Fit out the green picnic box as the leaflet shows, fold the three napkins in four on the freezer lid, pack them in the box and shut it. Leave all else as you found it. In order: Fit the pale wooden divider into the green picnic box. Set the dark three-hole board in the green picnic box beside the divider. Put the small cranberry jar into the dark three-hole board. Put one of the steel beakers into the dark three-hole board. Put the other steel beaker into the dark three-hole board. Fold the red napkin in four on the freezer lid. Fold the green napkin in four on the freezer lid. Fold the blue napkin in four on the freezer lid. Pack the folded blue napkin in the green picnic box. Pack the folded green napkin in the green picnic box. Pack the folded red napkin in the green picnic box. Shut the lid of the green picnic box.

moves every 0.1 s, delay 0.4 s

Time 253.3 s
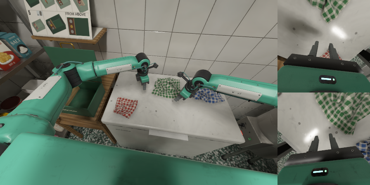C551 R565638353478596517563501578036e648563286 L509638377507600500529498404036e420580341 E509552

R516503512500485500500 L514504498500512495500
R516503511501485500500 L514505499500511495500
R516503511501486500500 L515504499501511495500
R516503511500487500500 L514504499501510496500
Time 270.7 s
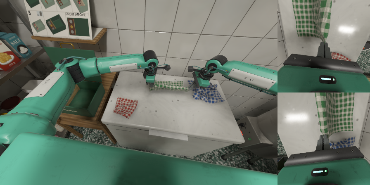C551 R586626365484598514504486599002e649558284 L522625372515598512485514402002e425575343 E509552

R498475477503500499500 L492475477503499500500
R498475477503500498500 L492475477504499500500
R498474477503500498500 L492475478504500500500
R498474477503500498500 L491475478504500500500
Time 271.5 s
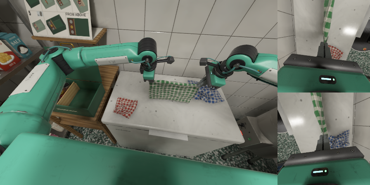C551 R584602349485595527513474596002e658549268 L519602358518595524487526404002e418563344 E509552

R499476479503501498500 L492476479503500501500
R500486487 L493485487
R502495495500500498500
hold
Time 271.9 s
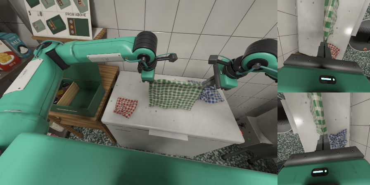C551 R582591339485593533512469594002e660547261 L517591348519594529488532406002e417557344 E509552

hold
hold
hold
hold
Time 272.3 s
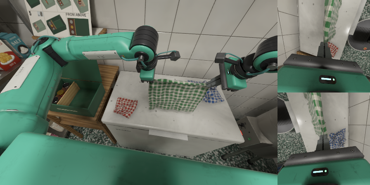C550 R581584334485592536513466593002e661545257 L516584343519593532487534407002e418553345 E509552

hold
hold
hold
hold
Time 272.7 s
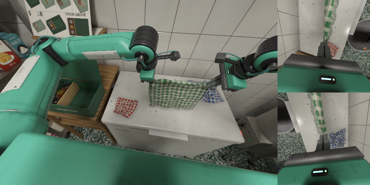C550 R581584334485592536513466593002e661545257 L516584343519593531487534407002e418553344 E509552

hold
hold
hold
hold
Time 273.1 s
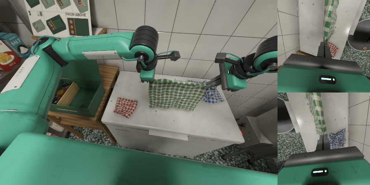C550 R581584334485592536513466593002e661545257 L516584343519593531487534407002e418553344 E509552

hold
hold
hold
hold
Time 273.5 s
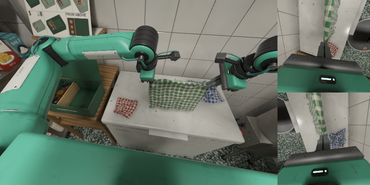C550 R581584334485592536513466593002e661545257 L516584343519593531487534407002e418553344 E509552

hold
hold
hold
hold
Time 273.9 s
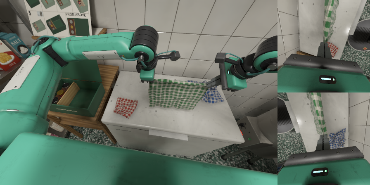C550 R581584334485592536513466593002e661545257 L516584343519593531487534407002e418553344 E509552

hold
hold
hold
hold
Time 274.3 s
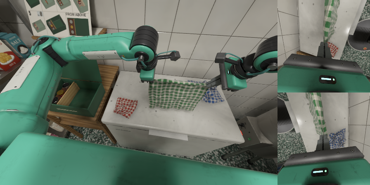C550 R581584334485592536513466593002e661545257 L516584343519593531487534407002e418553344 E509552

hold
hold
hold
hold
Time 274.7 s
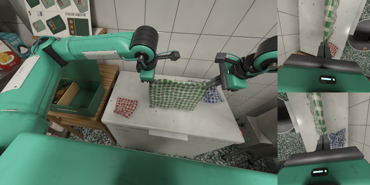C550 R581584334485592536513466593002e661545257 L516584343519593531487534407002e418553344 E509552

R502507497e500497499 L496506497
R501513495499501498500 L496512494
R501514494498501498500 L497515493499499501500
R501515496498500499500 L497515495498500501500
R502513504498500499500 L498513504498500501500
R503510512498500499500 L499510513498500501500
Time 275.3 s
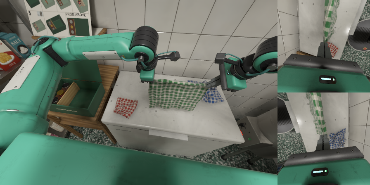C550 R581585333485592536513466593002e661545256 L516584343519593531487534407002e418553344 E509552

R504509516497500499500 L500509516498500501500
R504509517 L500509516498499501500
R504509516498500499500 L500508516498499501500
R503509516497500499500 L500508516498500500500
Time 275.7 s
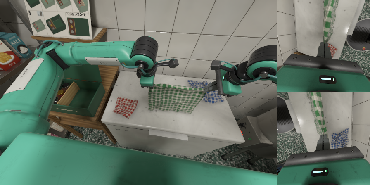C550 R581591333485593534513468594002e661546257 L516591341519594530487532406002e418557344 E509552

R503512517 L500512517498500500500
R504516519498501499500 L500516519498500501500
R504517519 L500517519498500501500
R504517518498500499500 L501517519498500501500
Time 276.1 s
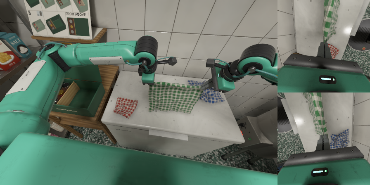C551 R582595340485594530513471595002e660547262 L517595348518595527487529405002e418559344 E509552

R504517518 L500517518
R504517518499500499500 L500517518499500500500
R504518518498500499500 L501517519498500500500
R504518519498500499500 L501517519
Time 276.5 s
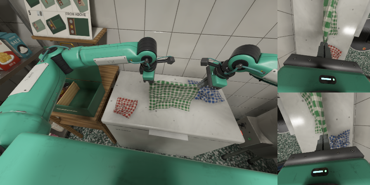C551 R583602348485595528513474596002e658549268 L518601357518596523487526404002e418563344 E509552

R504517519498500499500e492503516 L501517518498500501500
R504517518 L500517518
R503517518499500499500 L501517519499500500500
R503517518498500499500 L501517519499500500500
